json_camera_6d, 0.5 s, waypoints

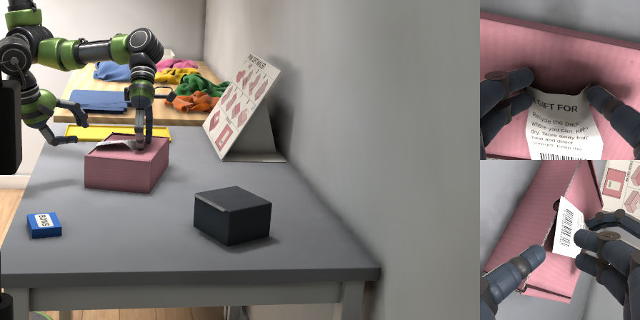R -389 -71 1497, 56 39 73, 42 -89 16, 24, tips 0 -21 146, 12 20 147, -12 20 147. L -244 -48 1570, -4 96 28, 2 28 -96, 46, tips 0 32 145, 12 -31 146, -12 -31 147. Base. Camera 1284, 7 -96 -28
{"right": {"position": [-0.389, -0.071, 1.497], "rotation": [-0.717, -0.217, 0.663, 0.420, -0.893, 0.161], "gripper": 0.024, "thumb": [0.000, -0.021, 0.146], "index": [0.012, 0.020, 0.147], "middle": [-0.012, 0.020, 0.147]}, "left": {"position": [-0.244, -0.048, 1.570], "rotation": [0.999, 0.032, 0.030, 0.019, 0.283, -0.959], "gripper": 0.046, "thumb": [0.000, 0.032, 0.145], "index": [0.012, -0.031, 0.146], "middle": [-0.012, -0.031, 0.147]}, "base": [0.000, 0.000, 0.000]}

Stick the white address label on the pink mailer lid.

{"right": {"position": [-0.346, -0.066, 1.486], "rotation": [-0.935, -0.146, 0.323, 0.246, -0.924, 0.294], "gripper": 0.024, "thumb": [0.000, -0.021, 0.146], "index": [0.012, 0.020, 0.146], "middle": [-0.012, 0.020, 0.147]}, "left": {"position": [-0.245, -0.044, 1.572], "rotation": [0.999, 0.035, 0.027, 0.015, 0.295, -0.955], "gripper": 0.047, "thumb": [0.000, 0.033, 0.146], "index": [0.012, -0.032, 0.146], "middle": [-0.012, -0.032, 0.147]}, "base": [-0.001, 0.000, 0.000]}
